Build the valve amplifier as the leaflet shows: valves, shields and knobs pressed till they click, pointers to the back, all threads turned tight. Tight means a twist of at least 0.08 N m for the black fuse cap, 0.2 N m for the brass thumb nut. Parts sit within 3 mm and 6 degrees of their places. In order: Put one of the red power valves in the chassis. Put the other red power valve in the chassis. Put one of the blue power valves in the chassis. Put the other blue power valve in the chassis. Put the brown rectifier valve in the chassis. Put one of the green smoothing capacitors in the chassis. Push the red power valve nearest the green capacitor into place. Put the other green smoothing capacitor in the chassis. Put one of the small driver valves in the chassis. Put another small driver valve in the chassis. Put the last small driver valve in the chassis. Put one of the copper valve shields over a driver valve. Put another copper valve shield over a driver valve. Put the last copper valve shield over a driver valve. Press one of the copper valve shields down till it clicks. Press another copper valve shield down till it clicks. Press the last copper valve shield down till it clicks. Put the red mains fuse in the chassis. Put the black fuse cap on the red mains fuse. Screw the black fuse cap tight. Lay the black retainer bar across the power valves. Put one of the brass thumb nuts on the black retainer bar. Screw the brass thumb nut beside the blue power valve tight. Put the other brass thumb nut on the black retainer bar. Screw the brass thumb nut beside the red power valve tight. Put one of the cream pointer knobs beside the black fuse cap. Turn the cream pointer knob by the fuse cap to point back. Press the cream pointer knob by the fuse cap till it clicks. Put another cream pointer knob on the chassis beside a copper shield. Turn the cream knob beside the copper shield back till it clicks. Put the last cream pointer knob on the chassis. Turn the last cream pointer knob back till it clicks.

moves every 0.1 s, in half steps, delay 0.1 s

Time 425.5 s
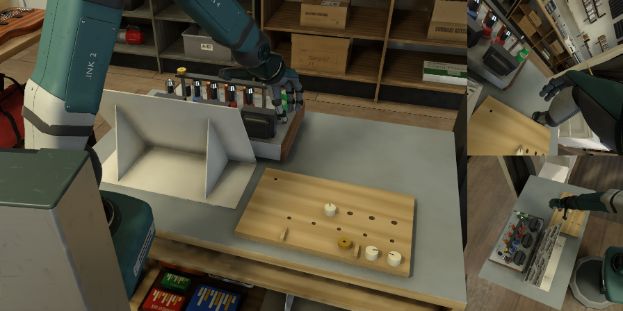C535 R533627476522597493555494583036t515522624i524572625m506572625e460518410

R545514389494516493500
R544518390494516493500
R544522390494518493500
R545530393494518493500
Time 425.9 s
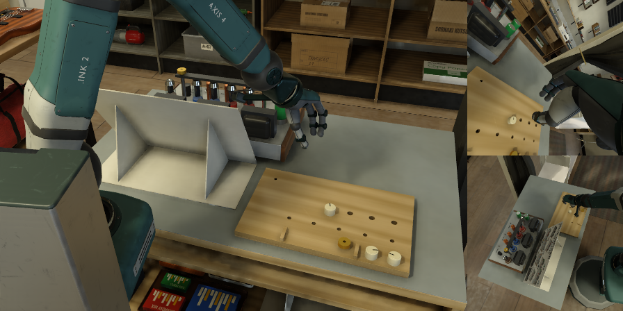C535 R542630453525596487564494577036t515522624i524572625m506572625e461517403

R546540396494518495500
R549552404494516495500
R546566415494514495500
R538584434495510496500
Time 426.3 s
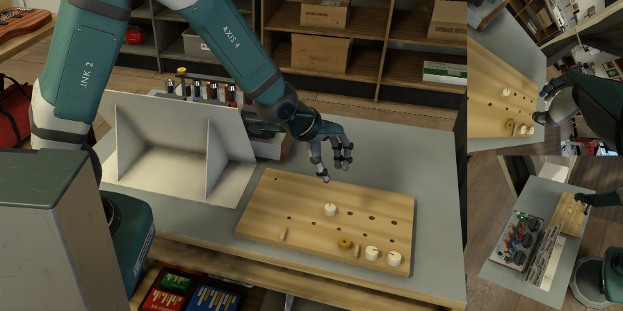C535 R551638432527594480573493568036t515522624i524572625m506572625e468520400

R527586457496506498500
R514572480
R504548491
R500524496501500498500
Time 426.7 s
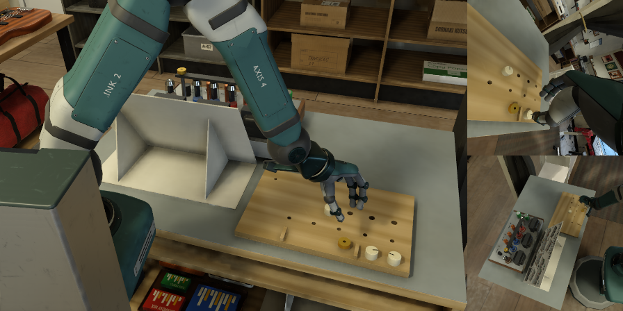C535 R557655423527593477576494565036t515522624i524572625m506572625e483528402

hold
R500502500
hold
hold
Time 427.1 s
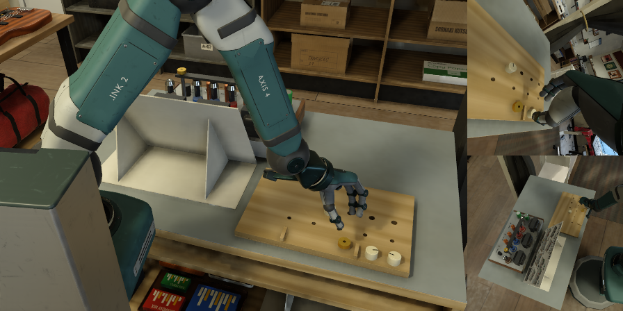C535 R557658422528593477576494564036t515522624i524572625m506572625e486530402

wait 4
R498500499500500500500
hold
hold
hold
R500514500
R500530500
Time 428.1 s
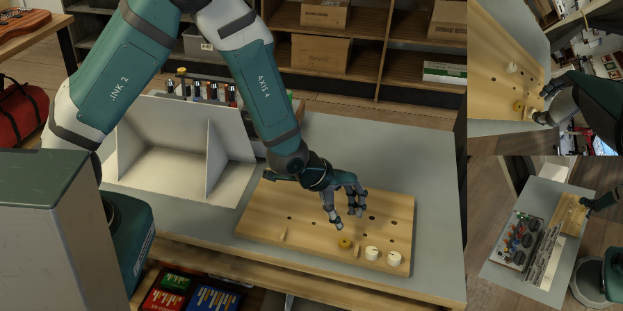C535 R557658422528593477576493564036t515522624i524572625m506572625e486530402

R500554500
R500570500
R500564500
R497544501
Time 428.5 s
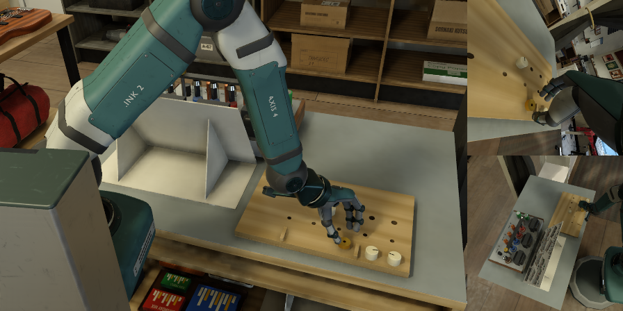C535 R557670422527593476576494564036t515522624i524572625m506572625e493537404

R497522501
hold
R502502501
Rt500506500i500495500m500494500
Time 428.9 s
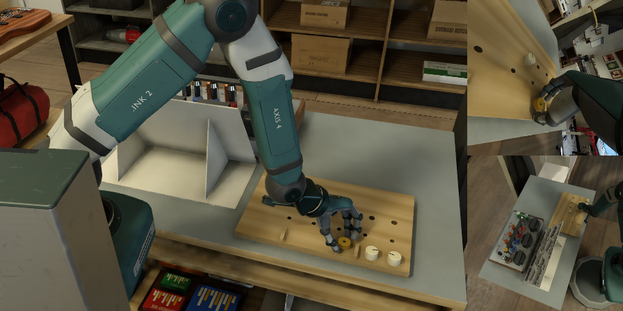C535 R557675422528593477576494564036t515522624i524572625m506572625e497542406

R500500500t500511500i500489500m500489500
Rt500505500i500494500m500495500
Rt500505499i499499500m500499499
Rt501509498i499497499m500498499
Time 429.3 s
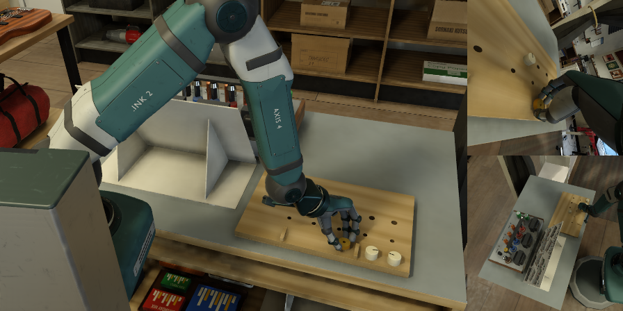C535 R557675422528593477576494564022t515528624i524566625m506565625e497542406

Rt501515496i499494498m500494498
Ri499493498
Rt502512496i499490497m500494498
Rt502510497i499491498m500495498
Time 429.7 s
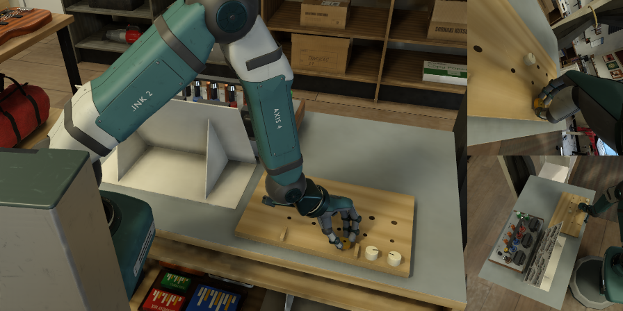C535 R557675422528593477576494564018t515532624i524566625m506563624e497542406

Rt502507498i499493498m500496498
Rm499497499
R500498500
R499484502
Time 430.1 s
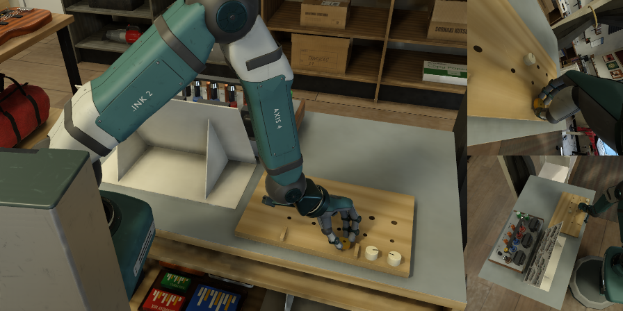C535 R557675422528593477576494564018t515531624i524566625m506562624e497542406

R497464505500498500500
R494438522500494500500
R490420541500490500500
R487420562500486500500
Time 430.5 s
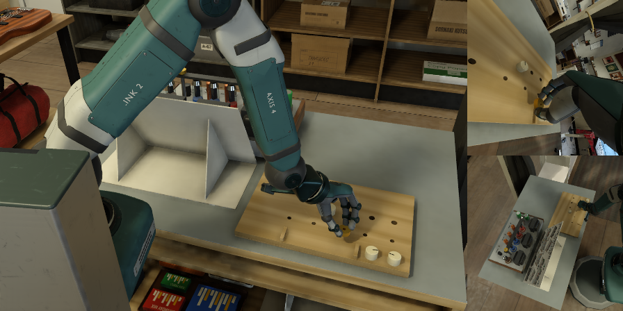C535 R556665425528593477574493566017t515531624i524566625m506562624e492536405

R487428580500482500500t501509498
R491438591499480502500t501511497i499492498m500497499
R495444597499480502500t502512497
R497450602502482501500t502513496i498491498m500496498
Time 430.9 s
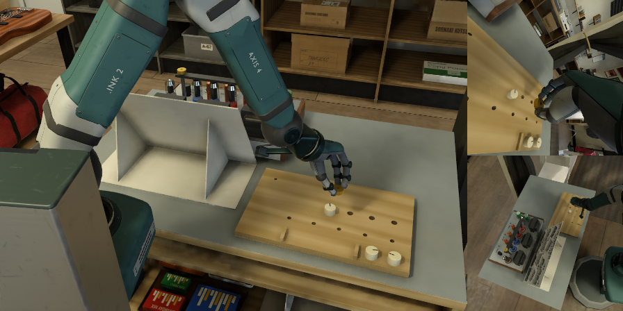C535 R554650442531593480565494576017t514532624i524566625m506562624e480527408

R498454605502482501500m500495498
R497460607500482500500t502510497m500496498
R494462608500482500500t502512497m500495498
R488464607500482500500i499490497
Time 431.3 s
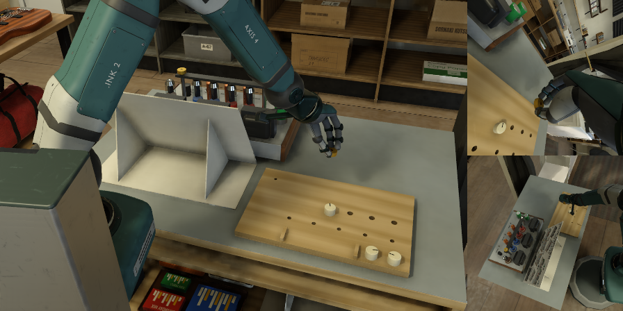C535 R554641464533593485554494584017t515532624i524566625m506562624e475526413

R481466606503482499500
R473468606503482499500t502511497i499491498
R464468605500482500500t502510497i498492498m500497498
R455468601500480500500t502509497i498493498m500497499
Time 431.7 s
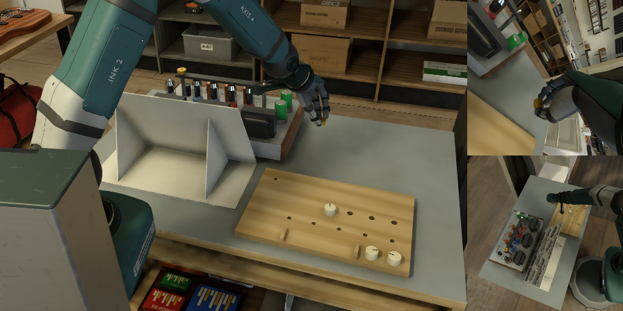C535 R550634486535593490542494590017t515532624i524565625m506562624e473527419

R448470597500480500500t502511497i498492498m500496499
R443472595502482501500t501509498m501497499
R438474595502482501500i499493498
R435476591503482499500
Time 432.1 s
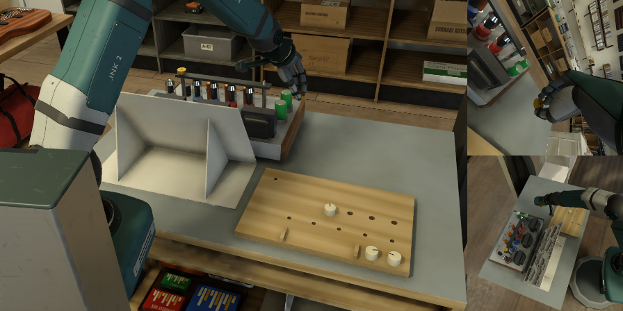C535 R539627506535593495530494595017t515531624i524565625m506562625e469528425

R435478591501482498500
R438482595500482500500t502511497i499493498
R445488596500484500500t502510497
R455502587500486500500
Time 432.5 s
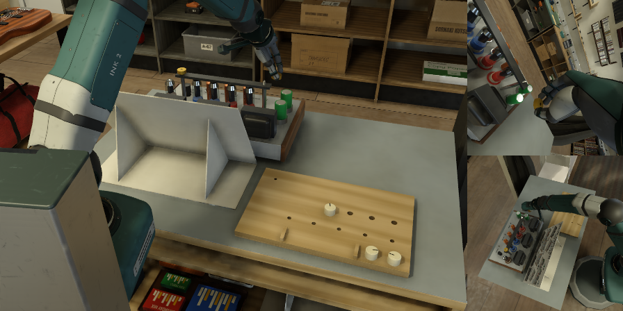C535 R528624524536593499518494598017t515531624i524565625m507562625e465531432

R466516573500490500500t502512497m499496498
R480530544502494501500t502513496i499492498m499495498
R491534515t502514496i498491498
R496524503t501511497i499492498m500496498
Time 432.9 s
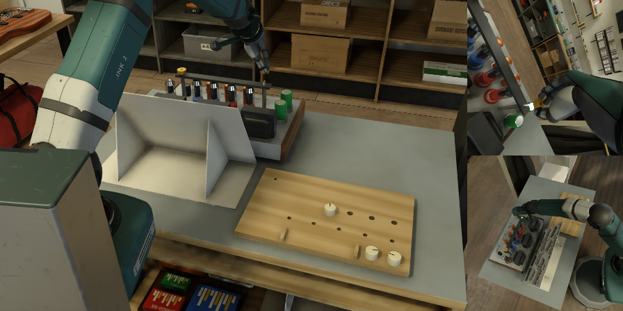C535 R521628539536593502510495599017t515532624i524565625m506562625e465537440

R497510501t501509498i499493498m500497499
R498504499
hold
hold
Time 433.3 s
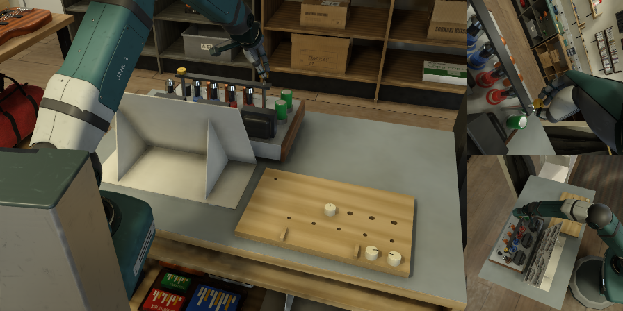C535 R521630539536593502510494599017t515531624i524565625m506562625e465538441

hold
R504506502
R504514502
R504516502
R502512501
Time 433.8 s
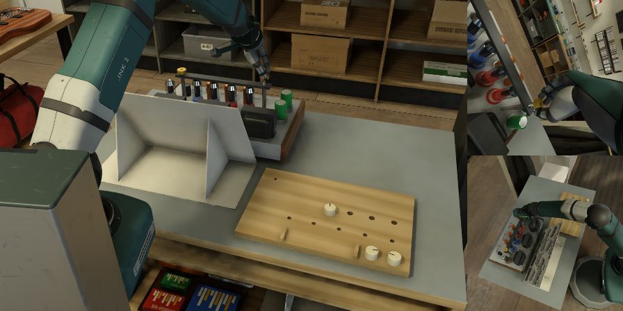C535 R521631539536593502510494599017t515531624i524565625m506562625e466539442

R500508500
hold
R500502500
hold
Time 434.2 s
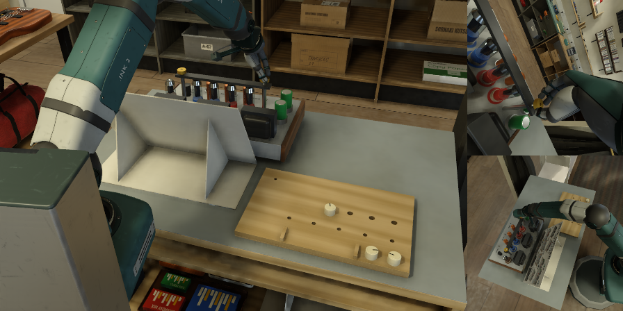C535 R522633539536593502510494599017t514531624i524565625m506561625e466540443

hold
R500504500
R500508500
R500508500
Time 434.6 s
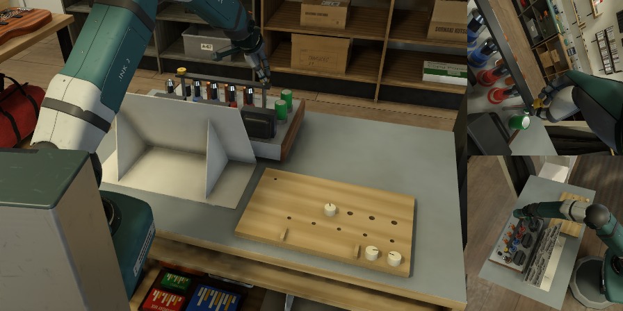C535 R522634539536593502510494599017t514531624i524565625m506561625e466540443

R502504501t502511497
R502504501500500500500t502513496i498493498m500497498
Rt502514496i498492498m500496498
Rt502511497i499494499m500497499
Rt501504499i500498499m500499499
Rt500499500i500501500m500501500
Rt500497500i500503500m500503500
Rt500496500i500504500m500505501
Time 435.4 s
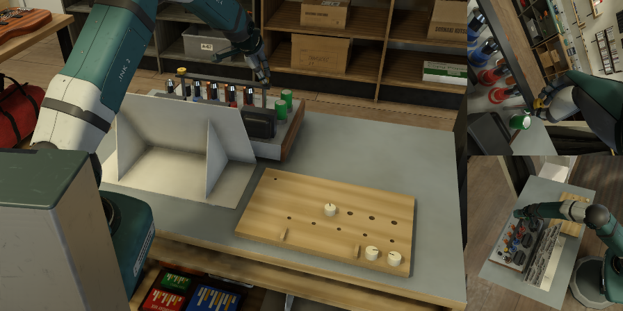C535 R522634539536593502510494599019t515530624i524565625m506561624e466540443

hold
Rt500497500i500501500m500503500
Ri500499500m500502500
hold
